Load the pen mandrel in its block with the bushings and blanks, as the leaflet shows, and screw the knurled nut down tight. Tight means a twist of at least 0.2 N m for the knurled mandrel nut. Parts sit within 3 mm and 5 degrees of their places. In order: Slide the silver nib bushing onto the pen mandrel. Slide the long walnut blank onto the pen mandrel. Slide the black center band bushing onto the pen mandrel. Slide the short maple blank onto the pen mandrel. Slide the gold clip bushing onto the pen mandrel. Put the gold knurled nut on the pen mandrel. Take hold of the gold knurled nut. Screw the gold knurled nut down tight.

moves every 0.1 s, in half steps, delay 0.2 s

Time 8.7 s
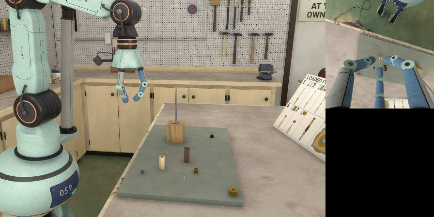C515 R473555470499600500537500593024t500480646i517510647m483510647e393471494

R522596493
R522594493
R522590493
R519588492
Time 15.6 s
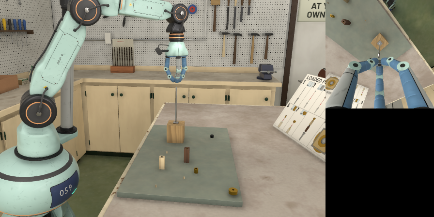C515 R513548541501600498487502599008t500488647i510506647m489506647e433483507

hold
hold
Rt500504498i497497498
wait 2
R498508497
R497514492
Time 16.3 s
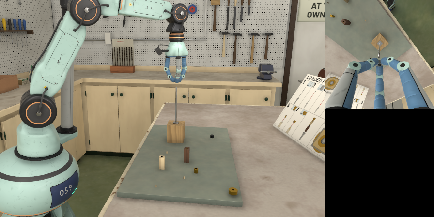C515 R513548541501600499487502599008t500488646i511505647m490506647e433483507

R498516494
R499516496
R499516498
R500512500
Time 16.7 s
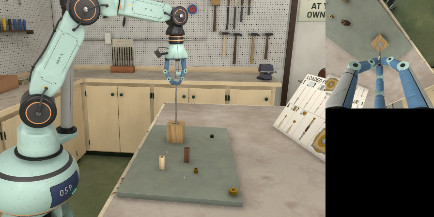C515 R512551540501600498487502599008t500488646i511505647m490506647e432482506

hold
R500502500
hold
hold
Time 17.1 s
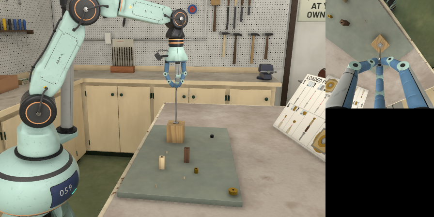C515 R512553540501600499487502599008t500488646i511505647m490506647e432482506

hold
R500508500
R500516500i495498498m504496498
R500518500
R500516500
R500514500
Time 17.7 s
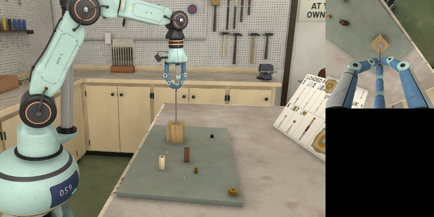C515 R512555540501600498487502599008t500488646i510505647m489506647e433483506

R500510500
R500506500t500504498i496498498m506498497
hold
hold
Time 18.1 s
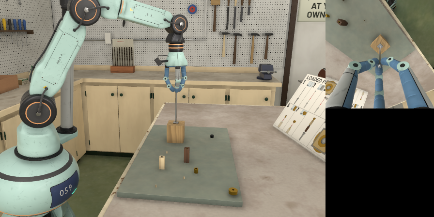C515 R512558540501600498487502599008t500489646i510505647m488504647e433483506

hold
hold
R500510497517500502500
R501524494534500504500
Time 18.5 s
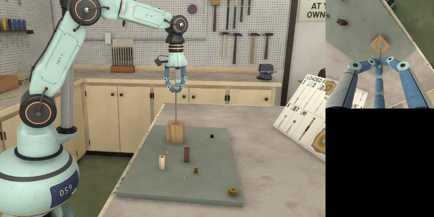C515 R512558540501600498487502599008t500489646i511506647m489505647e433483506

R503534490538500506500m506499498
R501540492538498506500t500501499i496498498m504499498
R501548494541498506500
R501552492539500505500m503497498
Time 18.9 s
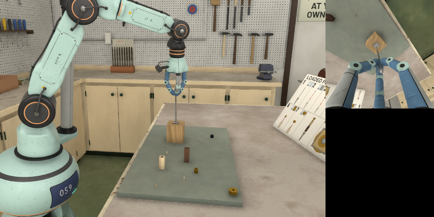C515 R512562539498598518487482598003t500491645i509505646m491504646e433482502

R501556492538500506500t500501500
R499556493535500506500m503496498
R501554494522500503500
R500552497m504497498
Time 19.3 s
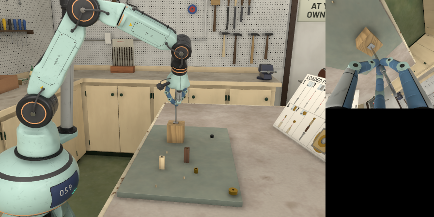C515 R512574539494587549488451586003t500491645i509505646m491505646e439485496

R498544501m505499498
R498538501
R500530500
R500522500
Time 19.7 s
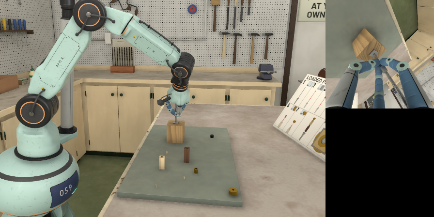C515 R512583538493584555488445583003t500491645i509504646m490503646e442488496

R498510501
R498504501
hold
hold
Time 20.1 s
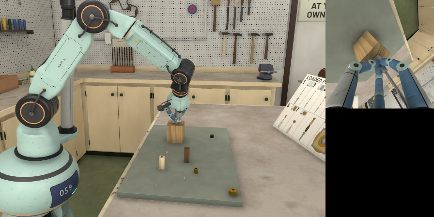C515 R512588538493584554488445583003t500491645i509504646m490503646e444489496

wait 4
Rt500499501i498500499m503500499
Rt500492501i504503500m497504500
Rt500485502i511507501m490508501
Rt500485501i513509501m488509501
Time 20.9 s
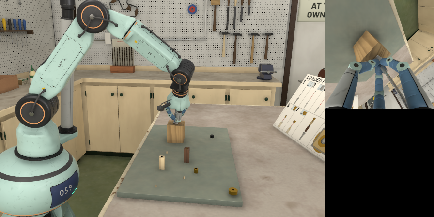C515 R512588538493584554488445583006t500489646i509504645m489504646e444489496

Rt500489501m490507501
hold
Rt500496501
Rt500496501i501500500
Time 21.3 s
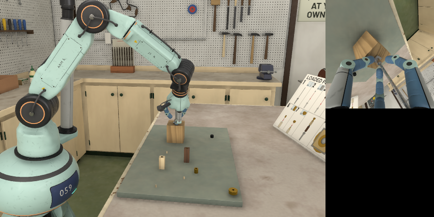C515 R512588538493584554488445583033t500477646i521513646m478513647e444489496

R503496488t500495501
R506488462
R509482440498502501500t500496501
R510478426491504502500t500501500
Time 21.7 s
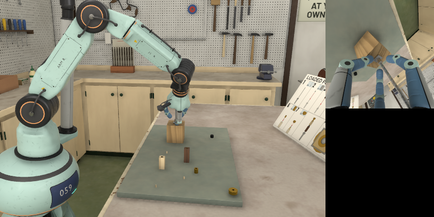C515 R512587536493584554488445583036t500473647i522513647m477513647e444489495

R511480417481508502500
R513486413471510502500
R514492410467514503500
R513498413466516502500
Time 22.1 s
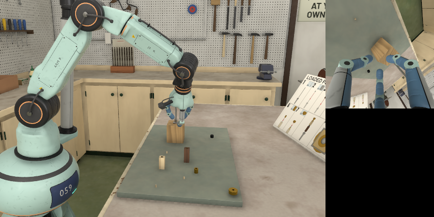C515 R515583516495590543494456590037t500473647i522513647m477513647e441487490

R513500413464514500500
R513500416464514500500
R512506427466516499500
R508518443465516497500
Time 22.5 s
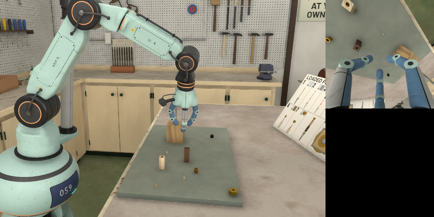C515 R517583499497597523503477597036t500474647i522513647m477513647e440487489

R507528461470512498500
R504534482483506498500
R502530493
R502516499
